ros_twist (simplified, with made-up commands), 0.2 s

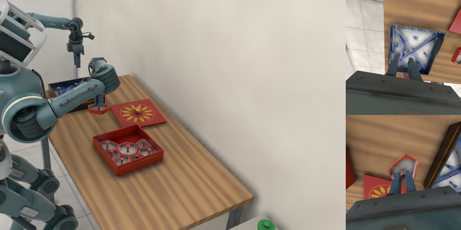R 423 62 91, 0 1 -100, -42 91 1, 13. L 419 330 176, 0 0 -100, -9 -100 0, 26. Base. Camera -184 -1435 1103, 48 69 -55, 85 -52 9

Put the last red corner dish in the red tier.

right_twist: {linear: {x: 0.077, y: -0.279, z: 0.140}, angular: {x: -0.03, y: -0.06, z: 1.35}}
right_gripper: {position: 0.000}
left_twist: {linear: {x: 0.000, y: 0.000, z: 0.000}, angular: {x: 0.00, y: 0.00, z: 0.00}}
left_gripper: {position: 0.026}
cmd_vel: {linear: {x: 0.000, y: 0.000}, angular: {z: 0.00}}
